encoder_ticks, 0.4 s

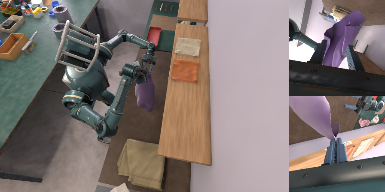R joints 113 31 -62 90 112 -89 -128, 434 -36 1224, 23 58 -78, -40 79 47, 2. L joints 54 72 -52 106 151 -65 -70, 407 186 1000, -4 -96 -26, 99 -1 -10, 45. Torso joints 307. Base. Camera 524 -611 1929, -9 52 -85, 99 17 0
3329,2401,1346,3075,3320,1036,597,2,2662,2868,1454,3257,3767,1308,1254,45,307,0,0,2048

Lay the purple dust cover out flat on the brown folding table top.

3306,2370,1356,3021,3361,1021,472,4,2686,2828,1451,3216,3771,1241,1277,45,307,0,0,2048
